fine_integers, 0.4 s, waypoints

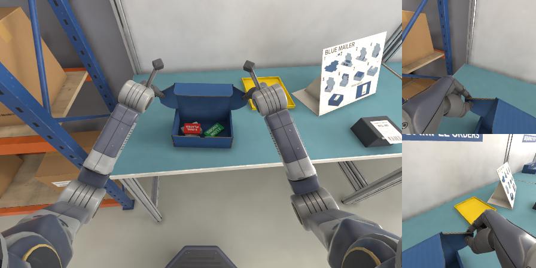R 645 -167 1085, 50 42 -76, 65 -76 1, 0, tips 12 43 123, 17 53 126, 7 45 63, -10 43 56, -22 42 51. L 654 151 1086, 48 -44 -76, -69 -73 -1, 0, tips 12 -45 123, 17 -55 126, 7 -45 63, -10 -43 56, -22 -42 51. Base. Head 0 52. Camera 111 0 1535, 62 0 -79, 0 -100 0
64536,-16660,108522,-25770,-9533,-9647,0,1238,4305,12268,1674,5298,12572,674,4454,6296,-1009,4325,5584,-2181,4182,5116,65351,15135,108606,25391,-10140,9467,0,1235,-4498,12325,1652,-5509,12558,660,-4496,6259,-1016,-4251,5619,-2178,-4158,5110,0,0,0,33,9028

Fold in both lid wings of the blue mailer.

62164,-12873,108244,-26212,-8645,-10073,0,2246,7332,10619,2418,1861,10552,673,4455,6286,-1022,4355,5560,-2140,4165,5140,62861,11523,108362,25843,-9272,9966,0,2295,-7593,10620,2323,-2117,10554,656,-4497,6336,-1053,-4202,5595,-2120,-4102,5175,35,-19,1,24,9024
